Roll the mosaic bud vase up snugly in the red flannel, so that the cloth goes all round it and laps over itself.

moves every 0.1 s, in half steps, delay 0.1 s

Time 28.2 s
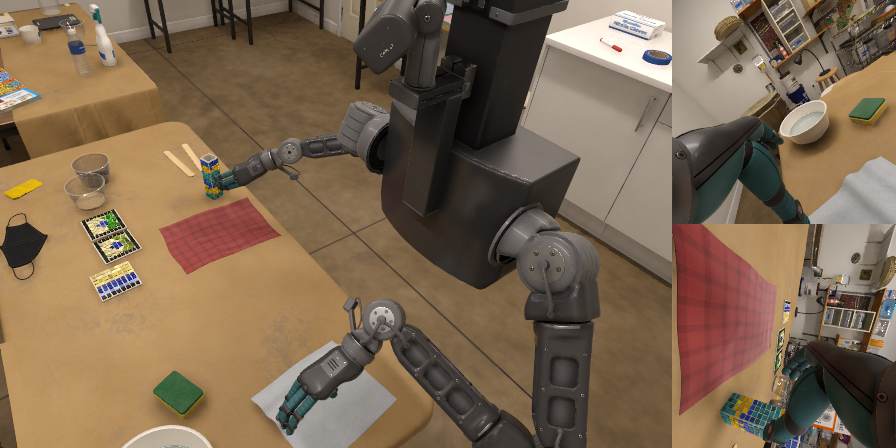C541 R425726556428550549444500417074t515502624i521591626m504591625r488592622e558676549 L495714366479597485577526558096t515512623i521394624m504394625r487393622e594697331

R482512516t500502500i500498500m500498500r500498500e485528493
R465526531t500504500i500499500m500499500r500496500e468558482
R453532540t500504500i500498500m500496500r500496500e456574472
R455532538t500504500i500497500m500496500r500496500e450570470
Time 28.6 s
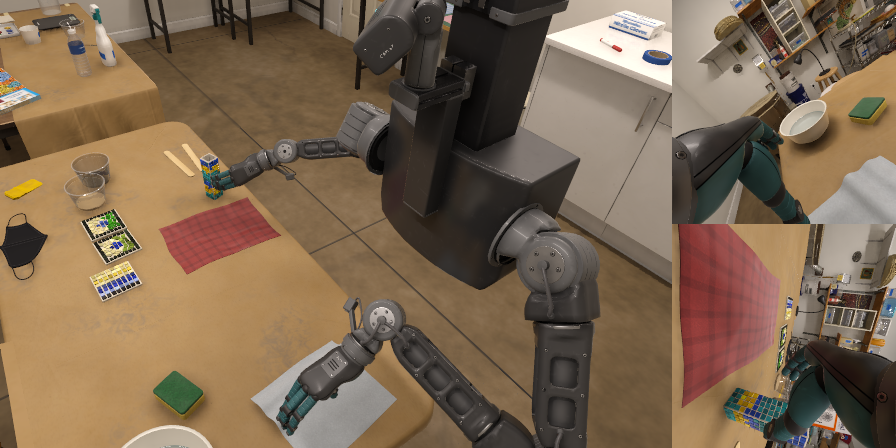C541 R419730561428550548444500417069t515505624i521590626m504589625r488589622e552686546 L495714366479597485577526558096t515512623i521394624m504394625r487393622e593697331

R460530534e451550481
R464528530500502500500t500503500i500497500m500497500r500497500
R466524527i500497500
R470522522i500501500m500499500
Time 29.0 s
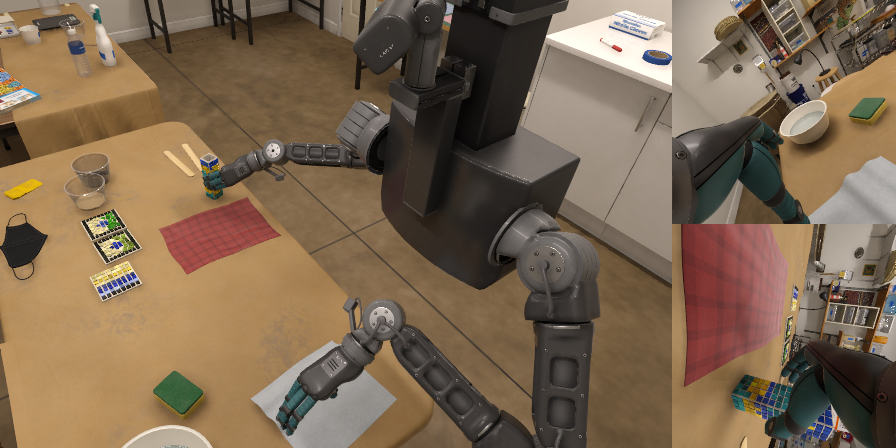C541 R412735567428550549444500417063t515508624i521586626m504585625r488586622e545693544 L495714366479597485577526558096t515512623i521394624m504394625r487393622e594697331

R480514512t500509500i500497500m500497500
Rt500503500i500499500m500499500
Rt500509500i500495500m500497500
R502502501t500504500m500494500r500494500
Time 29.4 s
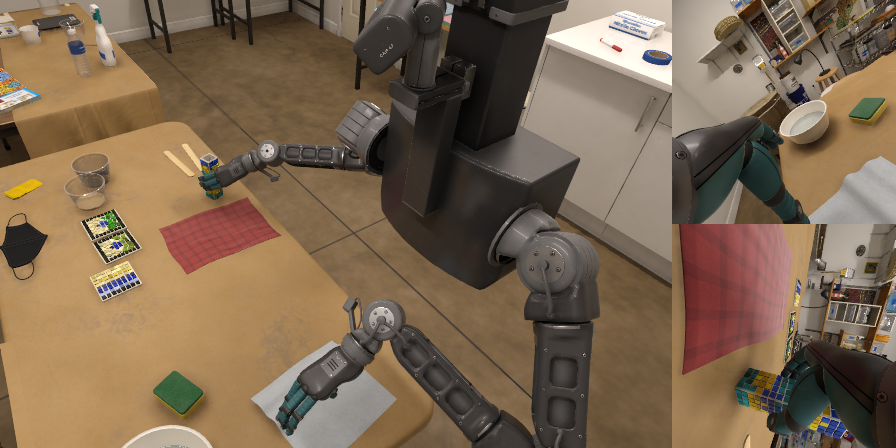C541 R408738569428550549443500418054t515514625i521584626m504583625r488585622e540695544 L495714366479597485577526558096t515512623i521394624m504394625r487393622e594697331

Rt500509500i500490500m500488500r500488500
R500500500t500503500i500489500m500489500r500488500
Rt500503500i500494500m500495500r500495500
Rt500503499i500498499m500499499r500495500
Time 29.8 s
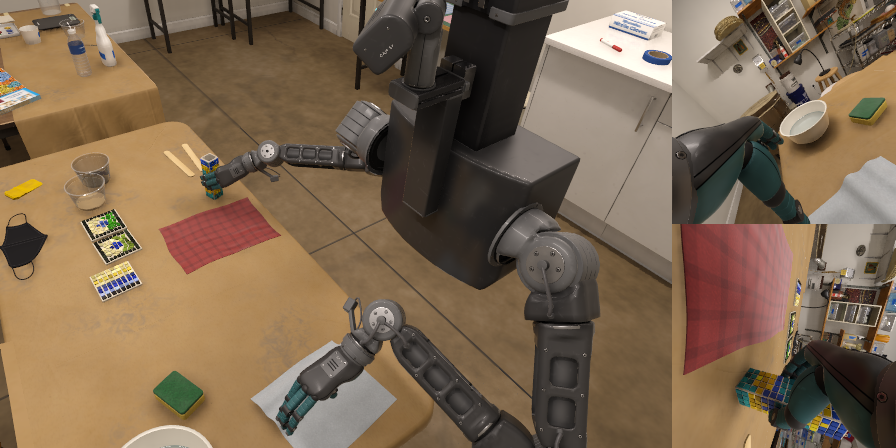C541 R408738569428550549443500418040t515519625i521574626m504574626r488574622e539695544 L495714366479597485577526558096t515512623i521394624m504394625r487393622e594697331

Rt500513498i500495499m500498499
Rt501520495i500490498m500495498r500498499
Rt501523494i500489497m500494498r500497499
Rt501523494i500487497m500493498
Rr500497499
hold
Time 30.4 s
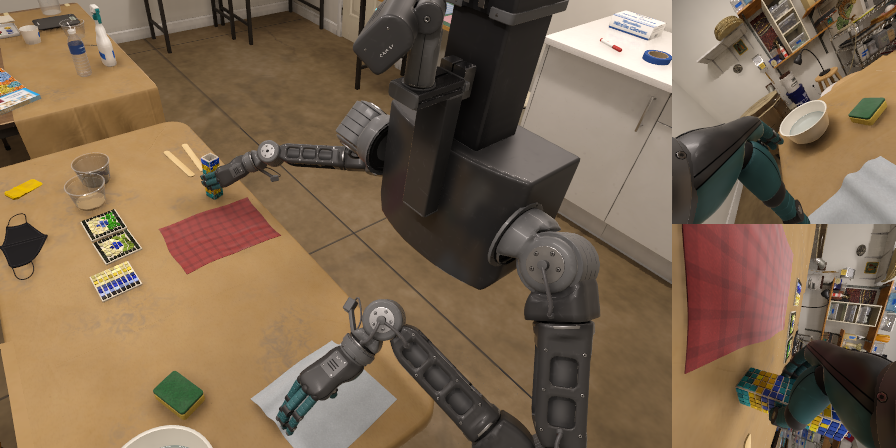C541 R408738569429550549443500418038t516521624i521574625m504574625r487573621e540695544 L495714366479597485577526558096t515512623i521394624m504394625r487393622e594697331

hold
R498470499493502492500
R496444492484504485500e497458539
R488436480478504480500e485468532
R483454466476506476500e474480523
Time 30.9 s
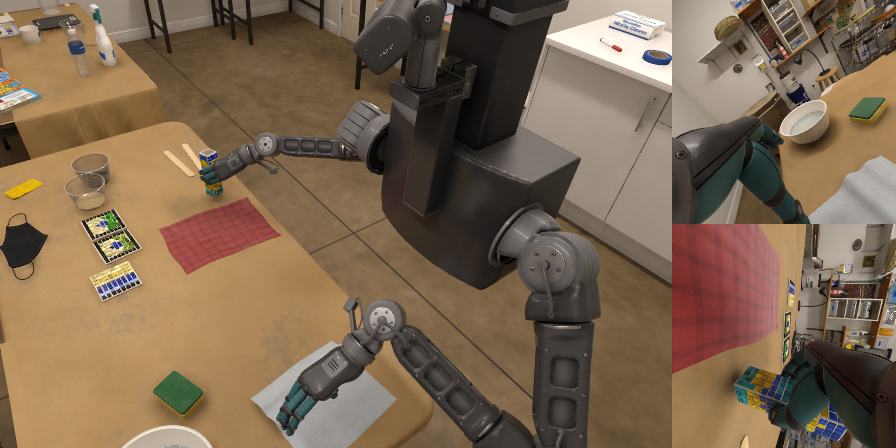C541 R408730567435561545442498419038t516521624i522574625m504573625r487573621e539689549 L495714366479597485577526558096t515512623i521394624m504394625r487393622e594697331

R480474448474508474500
R478490441473508473500
R477498439473506473500
R476498437474506474500t499522495
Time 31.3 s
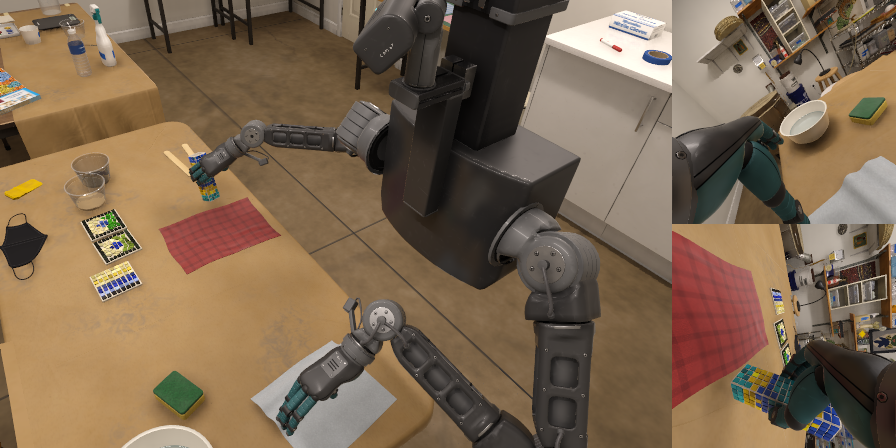C541 R405727557448578536437495422038t516521624i522574625m504573625r487573621e533687552 L495714366479597485577526558096t515512623i521394624m504394625r487393622e594697331

R476500437473508473500
R476502437473508473500
R474500439474506474500
R476500440474506474500
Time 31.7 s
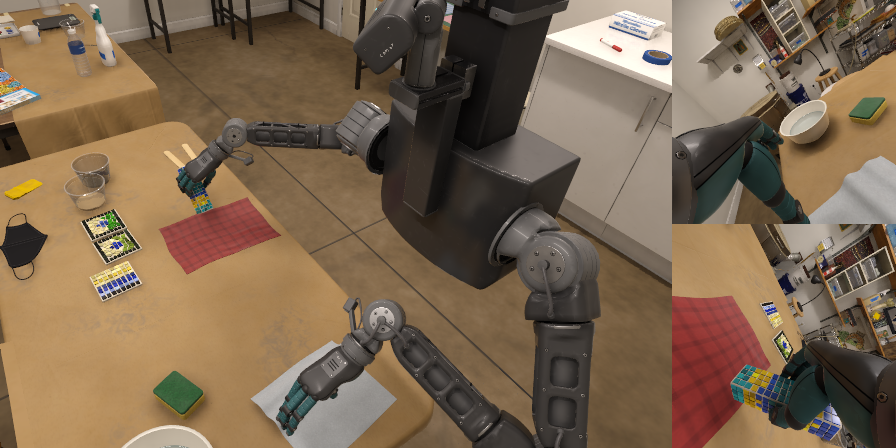C541 R400728543467592522432493427038t516521625i522574625m504573625r487573621e521685555 L495714366479597485577526558096t515512623i521394624m504394625r487393622e594697331

R477502439473506473500
R477502439473508473500
R474502439474508474500
R474502439474506474500
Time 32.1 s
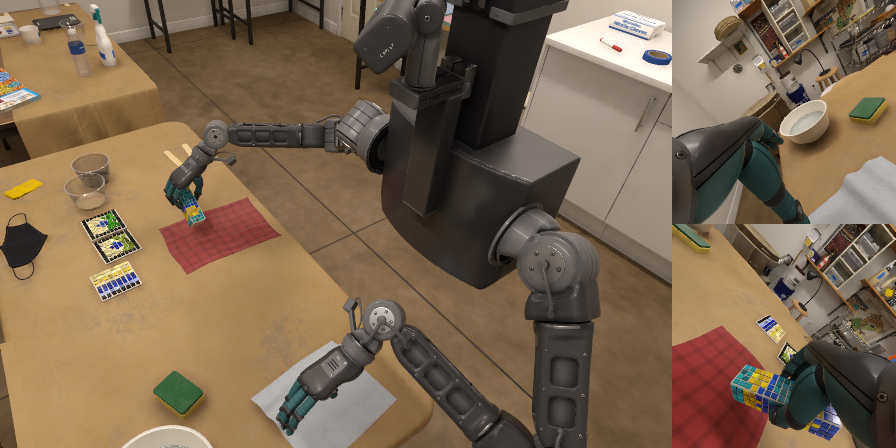C541 R396729528488599503427493432038t516521625i521574625m504573625r487573621e506684554 L495714366479597485577526558096t515512623i521394624m504394625r487393622e594697331

R476502440474506474500
R476502440474508474500
R476504440473508476500
R476506440473508476500e445494482
